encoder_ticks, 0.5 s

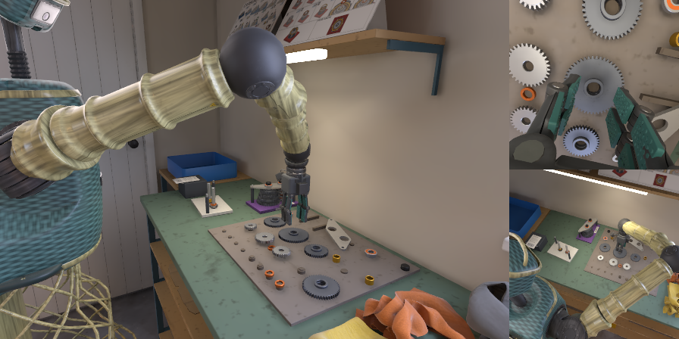R joints 118 35 45 100 -69 -60 -38, 768 -191 83, 0 1 -100, 100 -3 0, 46. Torso joints 644. Base. Camera 236 -998 499, 42 87 -26, 90 -43 0
3395,2444,2559,3185,1267,1363,1612,46,644,0,0,2048

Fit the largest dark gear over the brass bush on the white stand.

3375,2437,2547,3183,1253,1388,1619,46,644,0,0,2048
